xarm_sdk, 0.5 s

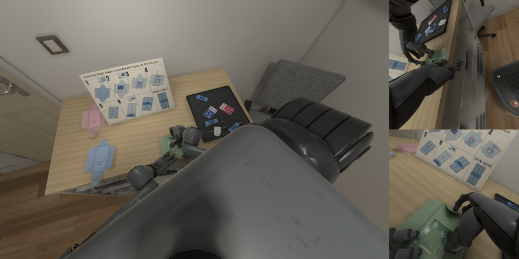R 412 -141 879, 2 26 -97, 97 -23 -4, 34, tips 17 12 111, 27 81 112, 6 44 75, -13 40 66. L 301 21 872, 2 24 -97, -32 92 22, 47, tips 71 -87 87, 34 -146 93, 6 -156 98, -22 -148 92. Base. Camera 99 -38 1616, 36 -28 -89, -61 -79 0
right.set_servo_cartesian([412.0, -141.0, 879.3, -177.7, -15.0, 75.9])
right.set_gripper_position(300)
right.move_thumb(17.3, 11.7, 110.9)
right.move_index(27.0, 80.6, 112.3)
right.move_middle(5.6, 43.7, 74.9)
right.move_ring(-13.1, 40.2, 66.5)
left.set_servo_cartesian([300.9, 21.3, 872.0, 167.3, 5.2, -162.3])
left.set_gripper_position(419)
left.move_thumb(70.9, -87.2, 86.6)
left.move_index(33.7, -145.7, 92.8)
left.move_middle(5.6, -156.3, 97.5)
left.move_ring(-22.3, -148.1, 92.4)
base.move(0.0, 0.0, 0.0)

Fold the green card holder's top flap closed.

right.set_servo_cartesian([405.4, -133.0, 862.8, -176.9, -19.3, 60.8])
right.move_thumb(17.2, 11.9, 111.7)
right.move_index(27.0, 80.2, 112.6)
right.move_middle(5.6, 44.3, 74.6)
right.move_ring(-13.3, 40.2, 66.0)
left.set_servo_cartesian([301.5, 22.8, 868.5, 165.4, 5.0, -162.3])
left.set_gripper_position(397)
left.move_index(33.6, -146.0, 93.4)
left.move_middle(5.6, -152.3, 102.5)
left.move_ring(-22.7, -148.0, 93.3)
